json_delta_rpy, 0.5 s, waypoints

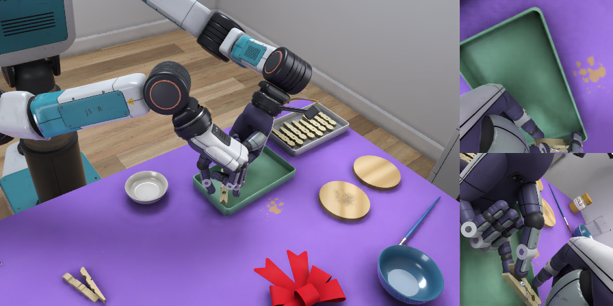R 665 135 803, 14 -13 -98, 67 74 0, 12, tips 14 26 122, 15 72 123, 6 34 81, -8 30 73, -18 31 65. L 639 171 808, 27 -92 -28, 27 -21 94, 0, tips 15 -42 122, 16 -59 122, 7 -33 70, -8 -28 64, -17 -31 56. Camera 1066 -221 1357, -56 51 -66, 61 79 9

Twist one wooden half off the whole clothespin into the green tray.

{"right": {"position": {"x": 0.6, "y": -1.3, "z": 16.0}, "rotation": {"roll": 4.5, "pitch": -1.9, "yaw": -2.6}, "grip": 0.14, "thumb": {"thumb_x": 0.1, "thumb_y": -0.6, "thumb_z": 0.3}, "index": {"index_x": 0.1, "index_y": -3.6, "index_z": -0.1}, "middle": {"middle_x": -0.1, "middle_y": 1.8, "middle_z": 4.9}, "ring": {"ring_x": 0.1, "ring_y": 0.8, "ring_z": 3.4}, "little": {"little_x": -0.2, "little_y": 1.5, "little_z": 4.9}}, "left": {"position": {"x": -0.6, "y": -0.5, "z": 1.1}, "grip": 0.01, "thumb": {"thumb_x": 5.6, "thumb_y": -33.7, "thumb_z": -20.5}, "index": {"index_x": 6.1, "index_y": 32.4, "index_z": -14.9}, "middle": {"middle_x": 0.0, "middle_y": 0.3, "middle_z": -0.6}, "ring": {"ring_x": -0.2, "ring_y": 0.0, "ring_z": -1.4}, "little": {"little_x": 0.6, "little_y": 0.0, "little_z": 1.1}}}
